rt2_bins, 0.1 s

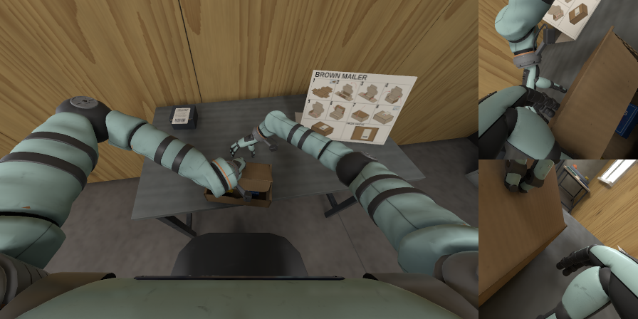R 501 -16 854, -8 9 -99, 2 100 9, 77, tips 13 -6 104, 18 84 105, 4 84 105. L 361 5 925, 5 3 -100, -92 38 -3, 73, tips 12 3 105, 19 -83 106, 5 -81 105. Base. Head 0 53. Camera 99 0 1424, 55 0 -83, 0 -100 0

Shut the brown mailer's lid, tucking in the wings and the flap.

0 128 128 128 128 128 128 9 128 128 128 128 128 128 128 128 128 128 128 128 128 128 128 72 128 128 128 128 128 128 128 128 128 128 128 128 128 128
